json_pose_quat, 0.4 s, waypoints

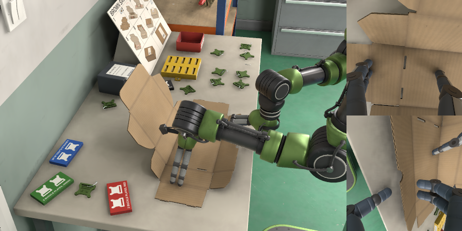R 352 -31 22, 62 -1 -79, 79 -1 62, 46, tips 0 -32 130, 12 31 131, -12 31 130. L 494 106 17, 15 1 -99, 1 -100 -1, 126, tips 0 75 146, 12 -74 147, -12 -75 146. Base. Camera 278 985 868, 21 -77 -60, -97 -26 -1
{"right": {"position": [0.352, -0.031, 0.022], "rotation": [0.233, 0.671, 0.665, 0.229], "gripper": 0.046, "thumb": [0.000, -0.032, 0.130], "index": [0.012, 0.031, 0.131], "middle": [-0.012, 0.031, 0.130]}, "left": {"position": [0.494, 0.106, 0.017], "rotation": [0.007, -0.997, -0.004, -0.075], "gripper": 0.126, "thumb": [0.000, 0.075, 0.146], "index": [0.012, -0.074, 0.147], "middle": [-0.012, -0.075, 0.146]}, "base": [0.000, 0.000, 0.000]}

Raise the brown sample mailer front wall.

{"right": {"position": [0.379, -0.032, 0.027], "rotation": [0.232, 0.669, 0.668, 0.230], "gripper": 0.045, "middle": [-0.012, 0.030, 0.131]}, "left": {"position": [0.493, 0.107, 0.001], "rotation": [0.009, -0.997, -0.004, -0.072], "thumb": [0.000, 0.074, 0.146], "middle": [-0.012, -0.072, 0.147]}}
